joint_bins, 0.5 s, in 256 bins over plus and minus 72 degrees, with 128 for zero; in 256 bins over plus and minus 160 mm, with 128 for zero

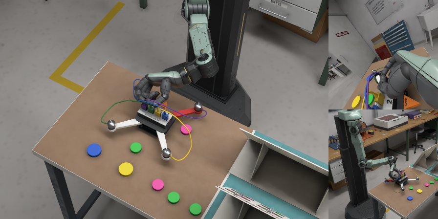R joints -38 -1 107 -68 -81 146, 590 116 97, 92 5 -38, 5 -100 0, 0, tips 24 46 127, 25 69 130, 8 52 90, -13 48 79. Torso joints 664. Camera 1480 810 1650, -48 -33 -81, -57 82 0

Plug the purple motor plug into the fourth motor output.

128 128 132 128 126 124 11 127 125 129 128 131 129 128 128 128 128 128 128 128
